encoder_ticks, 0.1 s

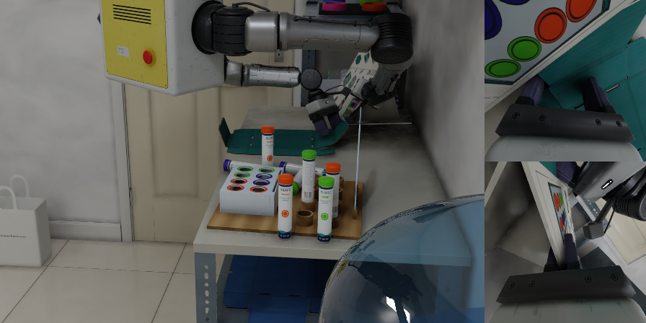R joints 90 50 -125 93 -117 -17 53, 616 -213 1011, 58 74 -34, -55 67 50, 5. L joints 56 -1 -69 57 69 -64 -39, 576 -126 891, 1 -49 -87, -100 -6 2, 66. Torso joints 421. Base. Camera -1097 -1389 1528, 67 66 -34, 70 -71 0
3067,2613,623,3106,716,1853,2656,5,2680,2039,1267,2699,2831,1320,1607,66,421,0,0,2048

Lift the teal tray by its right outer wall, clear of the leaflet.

3064,2611,635,3110,741,1898,2653,0,2670,2039,1257,2716,2817,1332,1613,60,420,0,0,2048
